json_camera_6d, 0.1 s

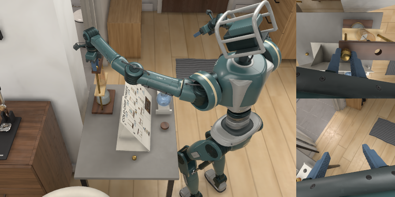R 333 -422 1910, -43 15 89, 76 -48 45, 76. L -281 -170 1596, -2 68 74, 23 -71 66, 23. Base. Camera 1450, 2 -67 -74
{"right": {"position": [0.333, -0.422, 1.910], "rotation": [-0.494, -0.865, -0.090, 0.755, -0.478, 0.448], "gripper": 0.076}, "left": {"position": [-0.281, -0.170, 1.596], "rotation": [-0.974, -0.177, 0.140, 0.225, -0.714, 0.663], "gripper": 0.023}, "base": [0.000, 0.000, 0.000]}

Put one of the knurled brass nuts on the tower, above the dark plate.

{"right": {"position": [0.333, -0.422, 1.910], "rotation": [-0.494, -0.865, -0.090, 0.755, -0.478, 0.448], "gripper": 0.076}, "left": {"position": [-0.281, -0.167, 1.599], "rotation": [-0.974, -0.178, 0.140, 0.226, -0.715, 0.662], "gripper": 0.000}, "base": [0.000, 0.000, 0.000]}
